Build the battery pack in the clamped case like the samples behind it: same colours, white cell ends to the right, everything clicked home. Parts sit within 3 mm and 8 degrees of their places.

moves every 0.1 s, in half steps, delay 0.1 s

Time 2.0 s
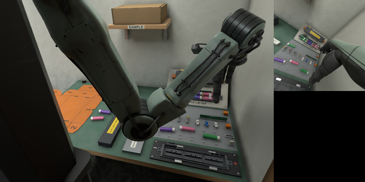C531 R566583387500600500539500592115t519487648i527625649m505626650r484626645e497584351

hold
Rm500498500
Ri497500500m500477498r500488501
Ri495500500m501448482r500451492
Ri493500499m502436455r502430465
Rm502454450r503440438
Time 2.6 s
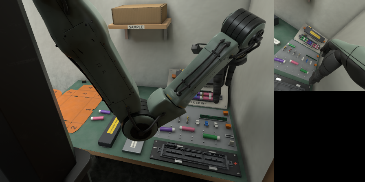C531 R566583387500600500539500592092t519487648i522623649m506573630r483576636e497584351

Rm502480464r504472445
Rm501495486
Rm500498492r500500491
Rm500500494
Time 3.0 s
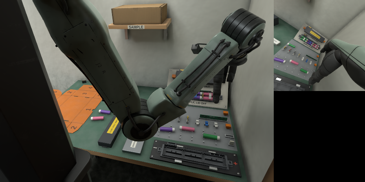C531 R566583387500600500539500592080t520487647i520621650m508553594r487548581e497584351

B496500502
B487500508
B475500516
B464499524
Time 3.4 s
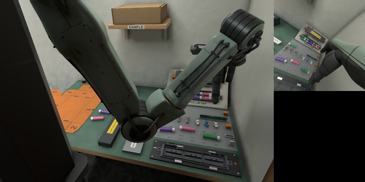C531 R563583385500600500537501593080t520487647i520621650m508553589r487548580e494584346

R496496493 B455499530
R497498497 B449499532
B447498533
B448498534
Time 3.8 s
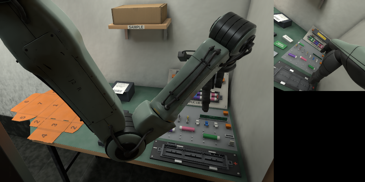C531 R549583374500600500527500596080t520487647i520621650m508553589r487548580e484584330

B452499529
B459499524
B468499521
B480499513
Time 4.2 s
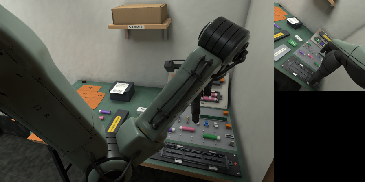C531 R538583364500600500519500598080t520487647i520621650m508553589r487548580e478584315

R502502504 B492500504
B499500503
B501500509
B501500516
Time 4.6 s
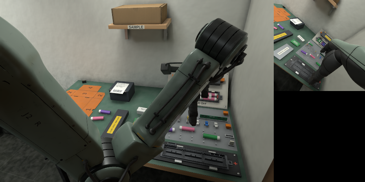C531 R537583364500600500517500599080t520487647i520621650m508553589r487548580e477584313

B500500523
B500500529
R499500501 B500500534
B500500539
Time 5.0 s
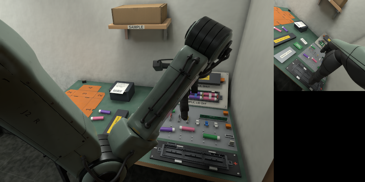C531 R529583372500600500509500600080t520487647i520621650m508553589r487548580e474584316

B500500544
B500500549
B500500553
B500500557
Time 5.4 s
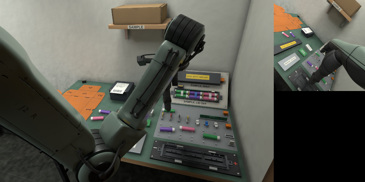C531 R515583384500600500494500600080t520487647i520621650m508553589r487548580e469584321

R499500501 B500500560
B500500563
B500500565
B500500566
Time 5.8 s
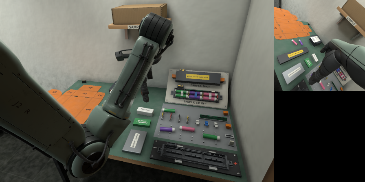C531 R494583397500600500474500597080t520487647i520621650m508553589r487548580e461584326

B500500566
B500500567
B500500567
B500500566
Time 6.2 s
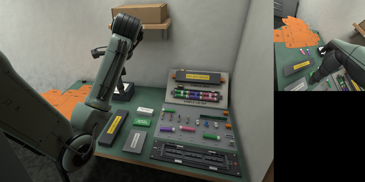C531 R469583406500600500455500589080t520487647i520621650m508553589r487548580e451584329

B500500564
B500500561
B500500559
B500500556
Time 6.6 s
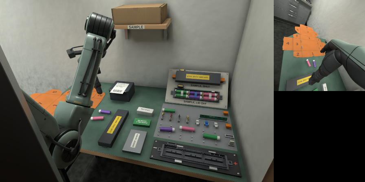C531 R444583409500600500438500579080t520487647i520621650m508553589r487548580e442584331

B500500552
B500500547
B500500542
B500500537
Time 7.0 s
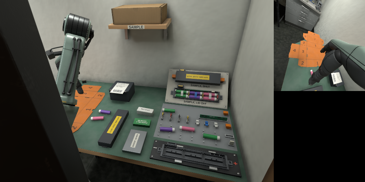C531 R425583408500600500427500569080t520487647i520621650m508553589r487548580e435584330

B500500531
R501500501 B500500525
B500500519
B500500513
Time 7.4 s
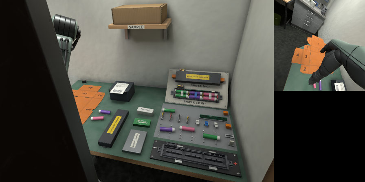C531 R415583407500600500422500563080t520487647i520621650m508553589r487548580e431584330

R503498500 B500500507
B501500500
B503500493
B507500484
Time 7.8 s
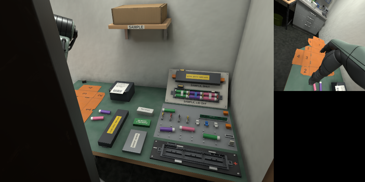C531 R415583407500600500422500562080t520487647i520621650m508553589r487548580e430584330

B511499476
R499502501 B515499469
B518499463
B521499457
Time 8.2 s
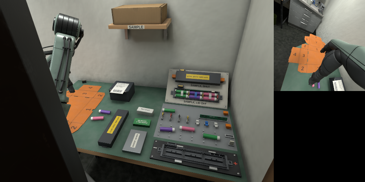C531 R422583413500600500428500569080t520487647i520621650m508553589r487548580e430584335

B523499451
R503500500 B526498446
B528498442
B529498441
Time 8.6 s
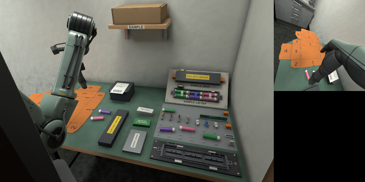C531 R436583422500600500441500580080t520487647i520621650m508553589r487548580e431584344

B530498438
B531498436
B531498436
B530498437
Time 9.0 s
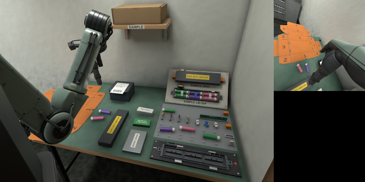C531 R454583429500600500458500591080t520487647i520621650m508553589r487548580e433584354

B529498438
B528498441
B526498445
B524498450
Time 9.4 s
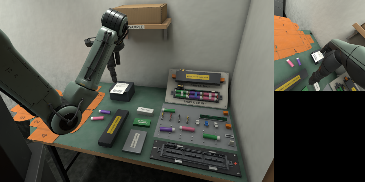C531 R472583433500600500476500597080t520487647i520621650m508553589r487548580e437584362

B522498455
B519499461
B515499468
R497500500 B512499473
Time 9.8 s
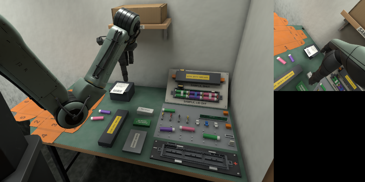C531 R484583434500600500488500599080t520487647i520621650m508553589r487548580e441584368

B509499480
B505499488
hold
R499498499
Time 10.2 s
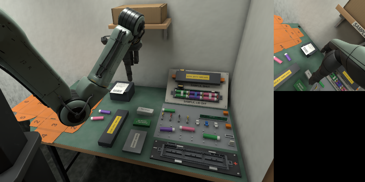C531 R487583434500600500492500600080t520487647i520621650m508553589r487548580e442584370

hold
hold
hold
hold
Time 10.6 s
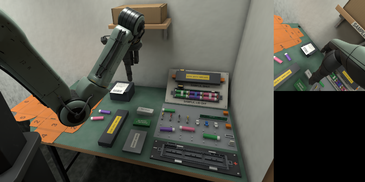C531 R487583434500600500492500600080t520487647i520621650m508553589r487548580e442584370

hold
R514512494500516500500t500501500i499500500 B500500500
R532528489501536499500t500504501i500497500
R553544485501558499500t500507501i500494500
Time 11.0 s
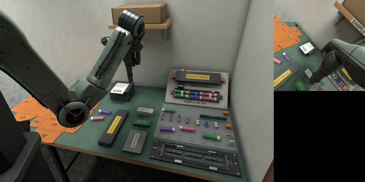C531 R491586433500600500505500600078t520489648i519619650m508553589r487548580e439585367

R570556479501576496500t500509501i500491500
R576564476501584496500t500510501i500490500
R576564476501584496500t500511500i500490500
R576562476501582493500t500511500i500490500
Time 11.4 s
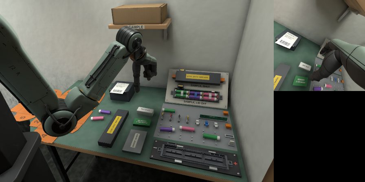C531 R507599428501600501561499579060t520501649i520607650m508553589r487548580e430588362

R574562477501582493500t500510500i500489500
R572560480501578493500t500509500i500489500
R569556480500576494500t500510500i500489500
R569554480500574494500t500509500i500489500
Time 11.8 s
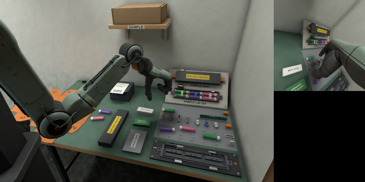C531 R523613423503600500595497530041t520513649i520593650m508553589r487548580e429588363

R569554480500574494500t499509500i500489500
R566556480501572496500t500510500i501489500
R563554483501570496500t500510500i501489500
R558550483500562494500t500511500i500494500
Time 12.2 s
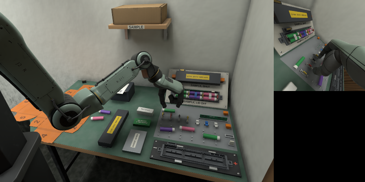C531 R538625418504600498597495476022t519525649i521580650m508553589r487548580e438585370

R537542491498540496500t500511500i500494500
R515532495500518497500t500511500i500495500
R504516498t500506498i501491498r500500499
Rt502521493i504476492m500500497r500500497
